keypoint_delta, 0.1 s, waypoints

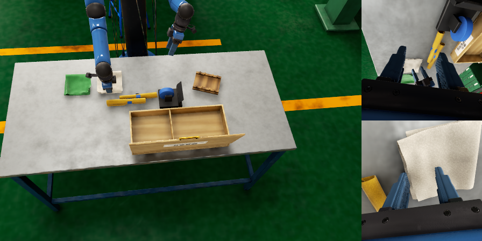R -287 1415 970, -4 97 24, -13 -24 96, 46. L 39 1242 1101, -29 91 -30, 17 -26 -95, 54. Base. Camera 2312, 7 88 48, 100 -8 0

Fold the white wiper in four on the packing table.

R497496522504500475502507491 L499500500500499500501500500 B500499500
